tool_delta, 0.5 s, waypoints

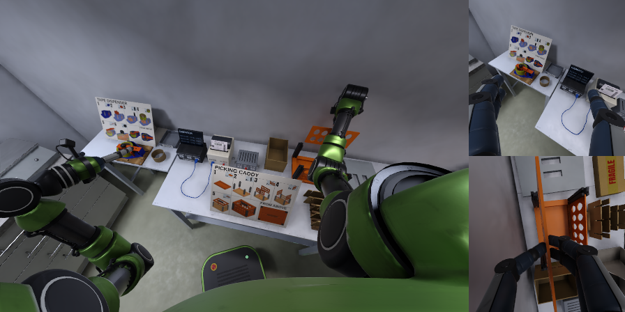R 535 594 596, 18 97 -17, -25 -13 -96, 0, tips 0 -7 144, 12 8 146, -12 8 146. L -442 433 321, -21 54 82, 97 0 24, 126, tips 0 75 145, 12 -74 147, -12 -74 147. Base. Camera 899, 0 81 58, 100 0 0

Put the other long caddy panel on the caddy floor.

R499493506500500500500t500527483i500471481m500471482 L500500500500500500500 B500500500
